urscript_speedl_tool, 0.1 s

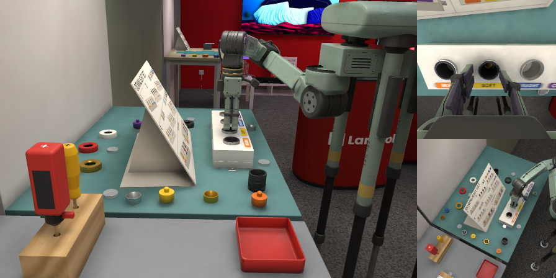R 79 319 1058, 0 100 0, 0 0 100, 53. Base. Camera 413, 1 34 94, 100 -3 0

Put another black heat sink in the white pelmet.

speedl(in_tool([-0.029, -0.147, -0.033, 0.00, 0.00, 0.00]), a=5)
rq_move(135)
set_base([0.000, 0.000, 0.00])
